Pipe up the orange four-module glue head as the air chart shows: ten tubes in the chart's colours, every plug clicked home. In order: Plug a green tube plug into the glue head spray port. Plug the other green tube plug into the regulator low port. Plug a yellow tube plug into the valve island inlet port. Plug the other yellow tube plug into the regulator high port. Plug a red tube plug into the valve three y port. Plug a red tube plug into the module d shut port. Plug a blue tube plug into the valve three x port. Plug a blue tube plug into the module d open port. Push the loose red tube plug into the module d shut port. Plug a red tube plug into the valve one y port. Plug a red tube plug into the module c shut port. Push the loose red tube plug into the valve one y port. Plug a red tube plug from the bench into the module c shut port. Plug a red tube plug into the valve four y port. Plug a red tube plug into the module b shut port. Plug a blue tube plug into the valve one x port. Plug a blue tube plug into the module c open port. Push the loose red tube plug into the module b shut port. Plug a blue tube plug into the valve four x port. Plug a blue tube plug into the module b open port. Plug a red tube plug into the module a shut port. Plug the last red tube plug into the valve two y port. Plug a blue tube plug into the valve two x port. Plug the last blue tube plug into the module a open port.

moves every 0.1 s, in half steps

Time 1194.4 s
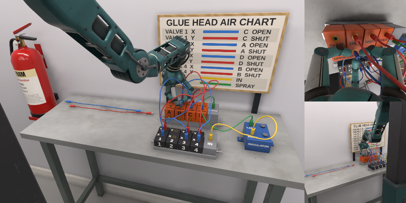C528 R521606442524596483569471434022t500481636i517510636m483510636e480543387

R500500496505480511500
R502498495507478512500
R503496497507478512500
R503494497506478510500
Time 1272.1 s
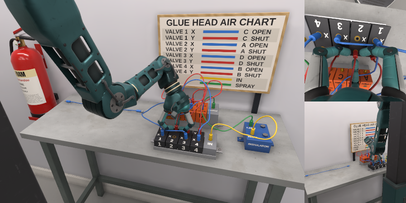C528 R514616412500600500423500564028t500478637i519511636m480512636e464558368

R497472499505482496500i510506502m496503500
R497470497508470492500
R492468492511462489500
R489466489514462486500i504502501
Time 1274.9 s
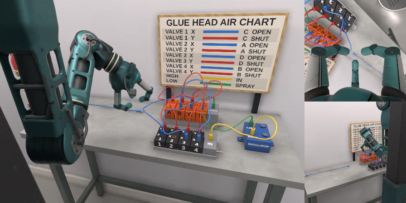C528 R477582406516594530402512513032t500475637i521512636m479512636e447563335

R447536611487450516500
R460542612487448516500
R472548614487446516500
R484554611488446518500
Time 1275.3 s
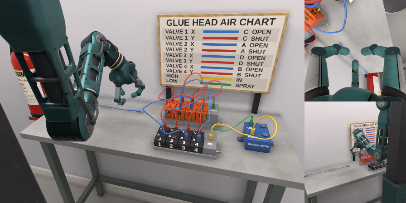C528 R467590429495597522403501476032t500475637i521512636m479512636e449563352

R492562612488446518500
R502570608489446515500
R508576603491448515500
R513578592492456512500
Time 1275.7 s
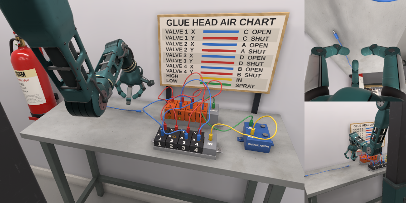C528 R466605451478597508419486442032t500475637i521512636m479512636e453558372

R513574583494466511500
R512560564498480505500
R510542544501492502500
R507524521
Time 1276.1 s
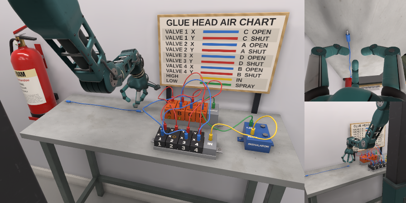C528 R468617464472596500431480430032t500475637i521512636m479512636e458550388

hold
hold
hold
R503508501498490490500
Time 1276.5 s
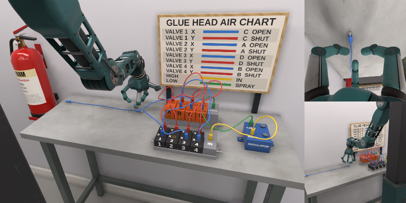C528 R469618465472596500431480430032t500475637i521512636m479512636e458549388

R506516504497480482500
R506520504494474476500
R507520501494474476500
R506520500494474476500
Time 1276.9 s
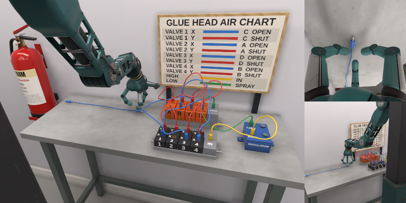C528 R471622465487599494441487420032t500475637i521512636m479512636e456548391

R506520500494476476500
R509520501494476476500
R507520501495476478500
R504524500498484486500
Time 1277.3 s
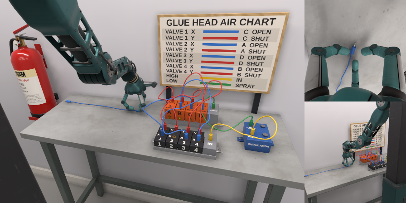C528 R473626465505599489454493411032t500475637i521512636m479512636e454546394

R501526497
R497518482
R492506466
R489500457
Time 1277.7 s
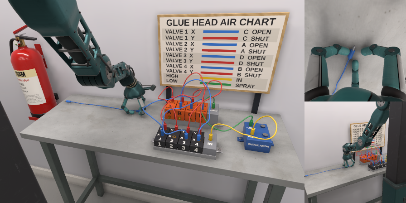C528 R472630462508599489456494410032t500475637i521512636m479512636e453549390

R486498460
R485500463
R486502467
R484502468
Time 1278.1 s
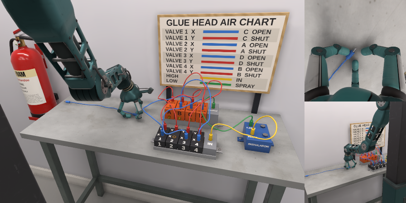C528 R469630454508599490456494410033t500475637i521512636m479512636e451554381

R486498471
R490490482
R496482495497500499500t500503499i498499500m502499500
R496482510488494492500t500505499i496498500m504498500
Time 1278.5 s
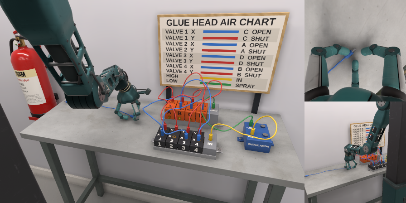C528 R467628450509599489456494410032t500476637i521512636m479512636e450557376

R494484518480490484500i496498500
R491486521475486482500t500504500i496498500m504498500
R489486520474486480500t500501499i497498498m503498498
R489484520474486480500t500506496i490494493m510494493
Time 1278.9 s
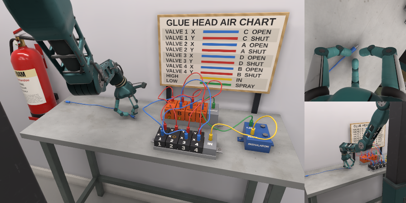C528 R466625453522594475463484408022t500481636i517510636m483510636e447550388

R492484516477486481500t500499499i499499499m501499499
R496488510486492486500t500505497i493496496m507496496
R497496503t500498503i504502504m496502504
hold
